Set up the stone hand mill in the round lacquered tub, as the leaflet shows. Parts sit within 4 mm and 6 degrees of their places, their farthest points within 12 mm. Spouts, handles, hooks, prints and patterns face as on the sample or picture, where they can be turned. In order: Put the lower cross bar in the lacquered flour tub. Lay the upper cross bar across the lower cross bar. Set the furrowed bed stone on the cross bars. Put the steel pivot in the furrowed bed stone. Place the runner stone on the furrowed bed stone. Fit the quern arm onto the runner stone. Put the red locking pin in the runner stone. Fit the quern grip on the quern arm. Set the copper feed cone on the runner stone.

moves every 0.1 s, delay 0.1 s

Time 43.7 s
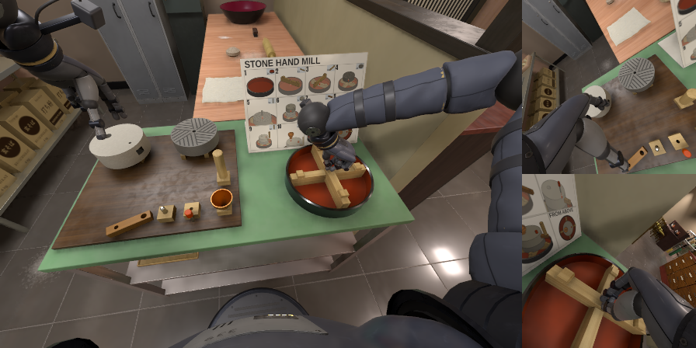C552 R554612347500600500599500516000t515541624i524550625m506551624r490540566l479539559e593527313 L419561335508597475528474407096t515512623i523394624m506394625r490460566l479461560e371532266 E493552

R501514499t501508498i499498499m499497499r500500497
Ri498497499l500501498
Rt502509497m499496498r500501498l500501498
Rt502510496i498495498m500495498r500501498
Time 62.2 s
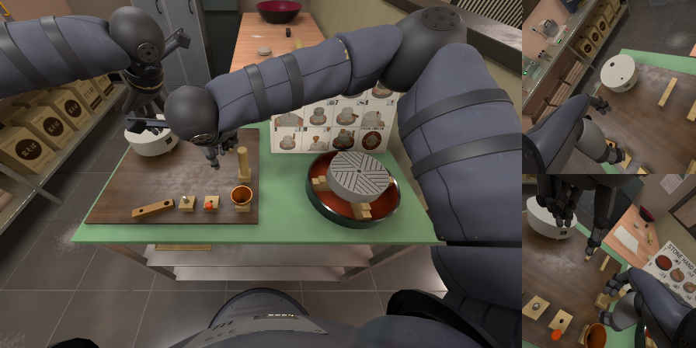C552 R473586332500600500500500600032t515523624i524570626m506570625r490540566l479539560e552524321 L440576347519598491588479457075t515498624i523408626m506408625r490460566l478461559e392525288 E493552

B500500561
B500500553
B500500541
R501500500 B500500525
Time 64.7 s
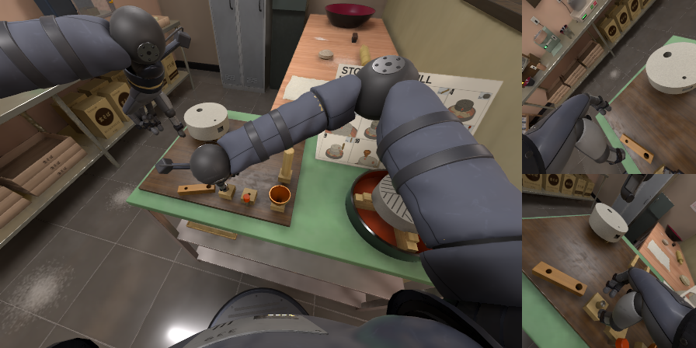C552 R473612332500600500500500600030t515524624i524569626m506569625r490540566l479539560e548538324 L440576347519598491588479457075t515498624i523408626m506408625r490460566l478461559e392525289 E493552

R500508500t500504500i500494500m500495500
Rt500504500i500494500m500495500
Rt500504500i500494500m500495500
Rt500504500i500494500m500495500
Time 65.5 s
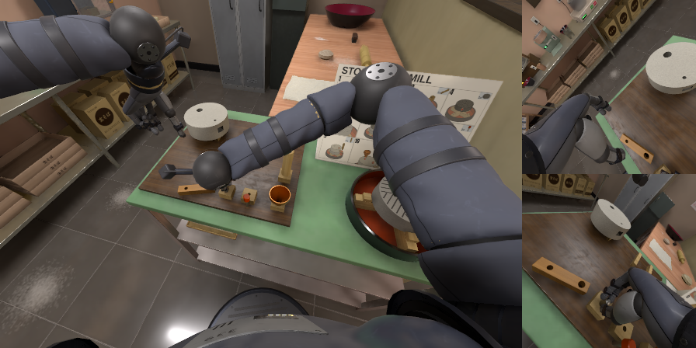C552 R473616332500600500500500600006t515534625i524554626m506556626r490540566l479539560e548540324 L440576347519598491588479457075t515498624i523408626m506408625r490460566l478461559e392525289 E493552

Rt501508497i498496498m500498498r500500499l500500499
Rt502514495i498494498m500495497r500500497l501500497
R500499500t502518493i498491497m499492496
R500491500r500500497l501501497
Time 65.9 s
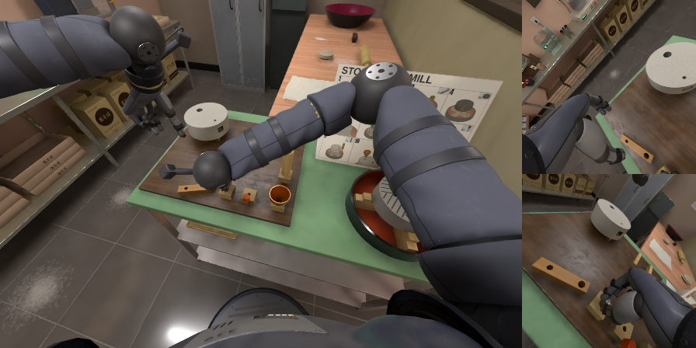C552 R473616332500600500500500600003t515536624i524553626m507556625r490540564l479539558e548540324 L440576347519598491588479457075t515498624i523408626m506408625r490460566l478461559e392525289 E493552

R500480500i498491496m499491496r500500497
R502467501l500500498
R506456503t501515495r500500497l500500498
R515451509
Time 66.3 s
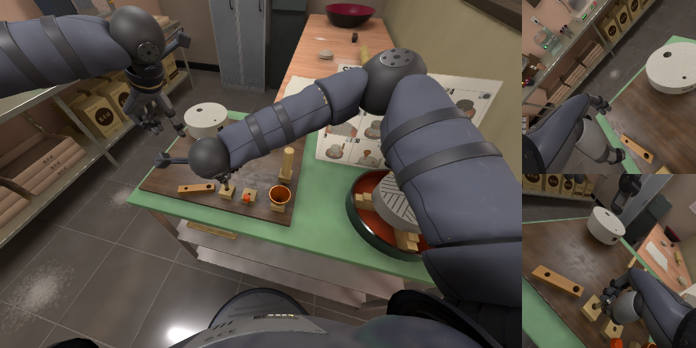C552 R474605333500600500500500600000t515538623i524551625m506556625r490540561l479540555e550535324 L440576347519598491588479457075t515498624i523408626m506408625r490460566l478461559e392525289 E493552

R525452514i498494498m500490495r500501497l500501498
R535459518
R543468520
R549476519r500501498l500501498
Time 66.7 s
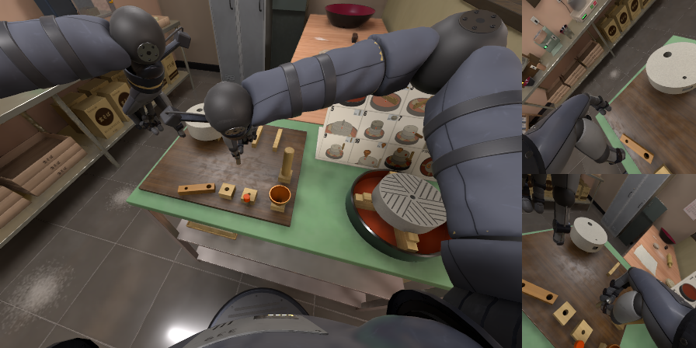C552 R487586339500600500500500600000t515538624i524551625m506556625r490541558l478541553e564524321 L440576347519598491588479457075t515498624i523408626m506408625r490460566l478461559e392525289 E493552

R553482516
R555488512
R556492509r499502499
R558496504
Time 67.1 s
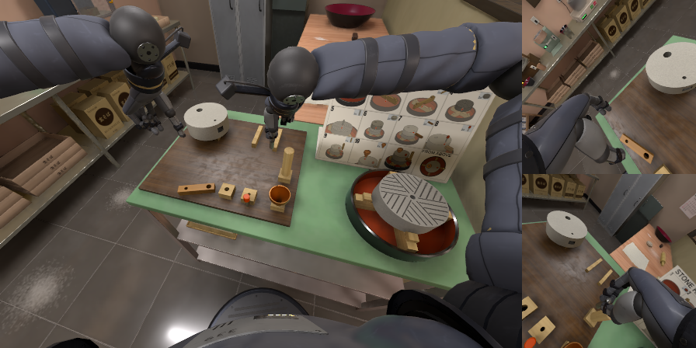C552 R510579346500600500500500600000t515538624i524551625m506556625r490542556l478542551e588523314 L440576347519598491588479457075t515498624i523408626m506408625r490460566l478461559e392525289 E493552

R558499500
R558501495e549512462
R557502492
R556504488
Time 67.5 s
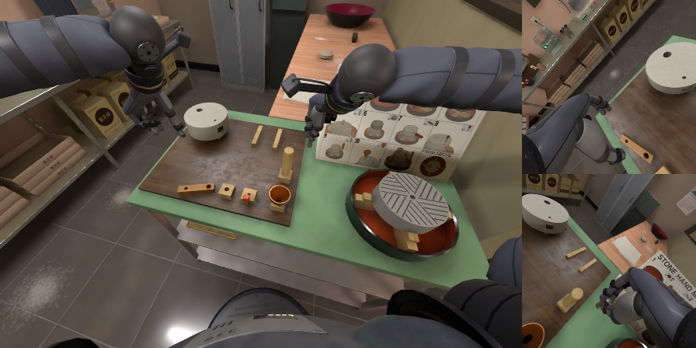C552 R536579345500600500500500600000t515538624i524551625m506556625r490543556l478542551e612528299 L440576347519598491588479457075t515498624i523408626m506408625r490460566l478461559e392525289 E493552

R556506485
R555507482
R554508479
R553508477
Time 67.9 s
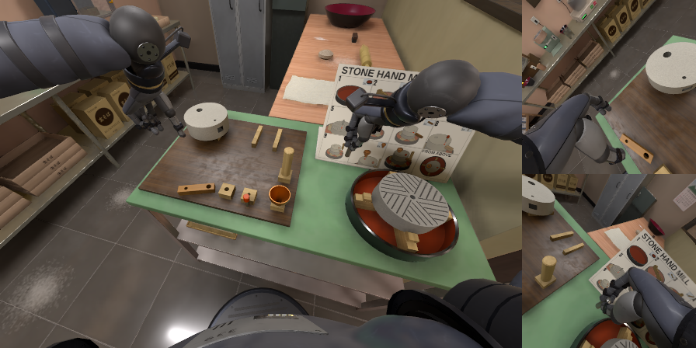C552 R561581338500600500500500600000t515538624i524551625m506556625r490543556l478542551e630539276 L440576347519598491588479457075t515498624i523408626m506408625r490460566l478461559e392525289 E493552

R551509475
R550511473
R549512472e502534435
R545512472e495535441
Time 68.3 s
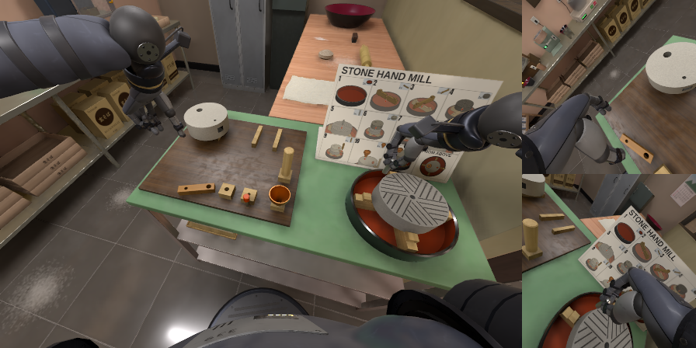C552 R581585328500600500500500600000t515538624i524551625m506556625r490543556l478542551e637553248 L440576347519598491588479457075t515498624i523408626m506408625r490460566l478461559e392525289 E493552

R539513474e491528447
R529512481
R518510488500501499500
R508506494
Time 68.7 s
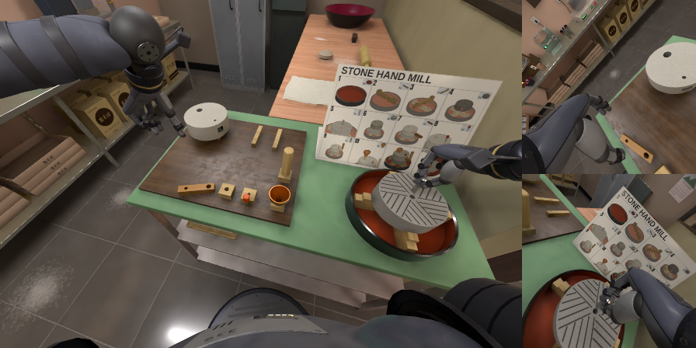C552 R599591317500600500500500600000t515538624i524551625m506556625r490543556l478542551e634565225 L440576347519598491588479457075t515498624i523408626m506408625r490460566l478461559e392525289 E493552

hold
hold
Rt500514495m500489494
hold
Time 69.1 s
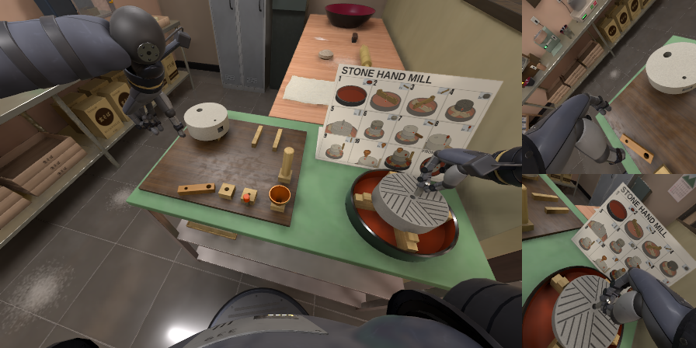C552 R600592316500600500500500600000t515538624i524551625m506556625r490543556l478542551e633566221 L440576347519598491588479457075t515498624i523408626m506408625r490460566l478461559e392525289 E493552

hold
Ri497495498m499490495
hold
hold
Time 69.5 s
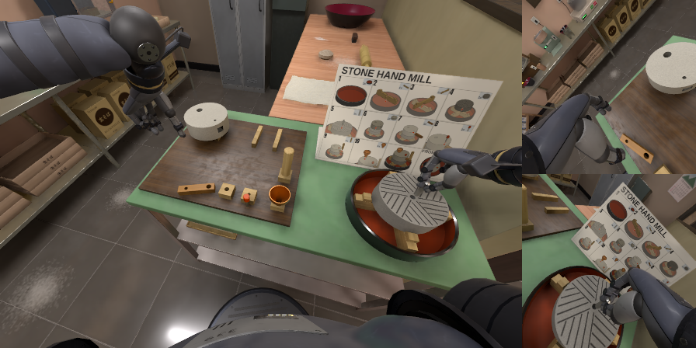C552 R600592316500600500500500600001t515538624i524551625m507557625r490543556l478542551e633566222 L440576347519598491588479457075t515498624i523408626m506408625r490460566l478461559e392525289 E493552

R501504500500500503500
R501509500500500505500
R501512499
R500513499
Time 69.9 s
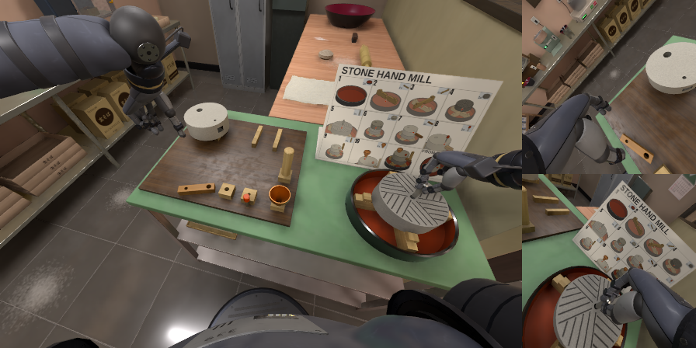C552 R600595316496600500500500600001t514538624i523551625m507557625r490543556l478542551e633567220 L440576347519598491588479457075t515498624i523408626m506408625r490460566l478461559e392525289 E493552

R500513500e498504496
R500517499
R501519500
R502520500499500501500t503516495i499495498m499492497
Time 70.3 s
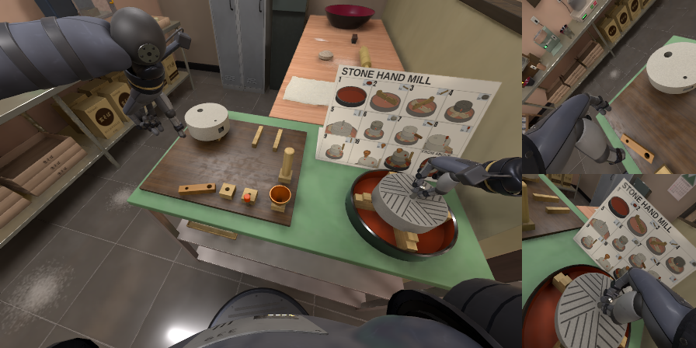C552 R600599317496600501500499600000t514537624i523549624m507556625r490543556l478542551e633568219 L440577347519598491588479457075t515498624i523408626m506408625r490460566l478461559e392525289 E493552

R502517500
hold
hold
hold
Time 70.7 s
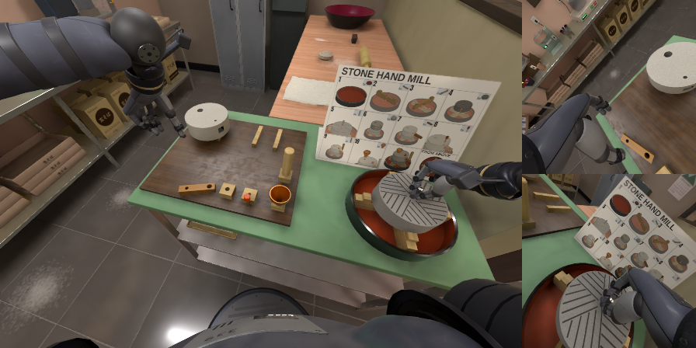C552 R600601316495600502500498600000t513537624i523548624m506556625r490543556l478542551e632568218 L440577347519598491588479457075t515498624i523408626m506408625r490460566l478461559e392525289 E493552

hold
Rt502508497i499498499m500496498
R502508501t500499500i500499500m500499500
R502503501499500499500t500499500i500502500m500501500
R502495500t500498500i500504500m500503500
R502483500499500498500t500497500i501505500m500504500e503499506
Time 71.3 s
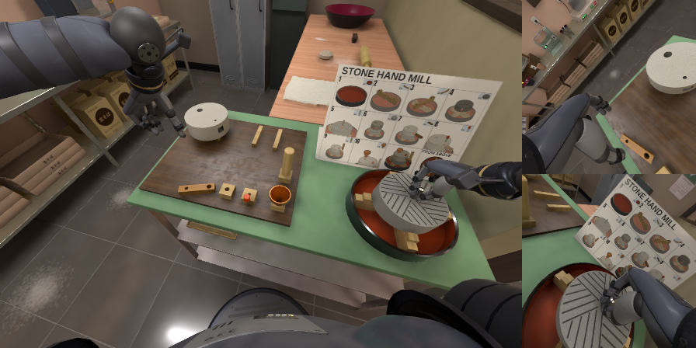C552 R600601316496600501500499600003t513535624i523548624m506558625r490543556l478542551e632568218 L440576347519598491588479457075t515498624i523408626m506408625r490460566l478461559e392525289 E493552

R501475500499500497500t501493500i501513501m500508500r500499502l500499501e504498511
R500477500500500497500t501489500i501519500m500512500r501496504l501497503e503497510
R500484500t501492500i499518500m500508500r500499505l501498505e502496506
R500492500t501495500i499509500r500499503e501499504
